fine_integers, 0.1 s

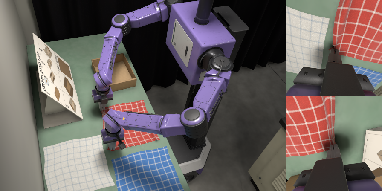R 536 24 24, 7 0 -100, 100 0 7, 2. L 547 264 24, 6 0 -100, -100 0 -6, 2. Base. Camera 706 937 1185, -26 -60 -75, -94 33 7
53563,2415,2412,21859,21884,694,235,54731,26406,2413,-21903,21978,-623,235,0,0,0

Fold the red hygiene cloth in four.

53951,2389,2392,21852,21865,688,1435,55080,26405,2394,-21906,21979,-622,1435,-1,-1,3
